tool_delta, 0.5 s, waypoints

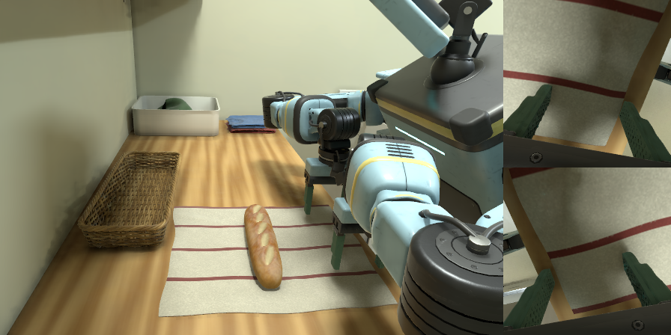R 197 394 746, -1 100 0, -99 -1 -12, 76. L 219 394 544, 0 100 -1, 99 0 12, 76. Base. Camera 429, 2 37 93, 100 -5 0

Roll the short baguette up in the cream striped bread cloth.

R500504532500500500500 L500503532500500501500
